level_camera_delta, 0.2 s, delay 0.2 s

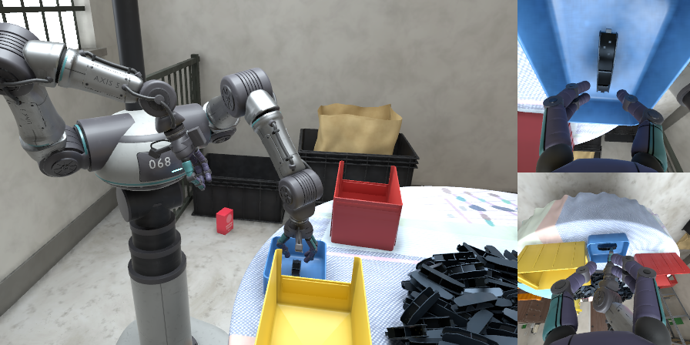R -102 306 664, 41 91 1, 10 -6 99, 15, tips 0 -13 96, 8 13 97, -8 13 97. L 84 478 677, 3 98 20, -99 0 16, 28, tips 0 20 96, 8 -20 97, -8 -20 97. Camera 527, 0 40 92, 100 -1 0

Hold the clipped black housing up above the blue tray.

R500500500500500500501t500499500i500500500m500500500 L501530501501501499499t500500500i500501501m500501501
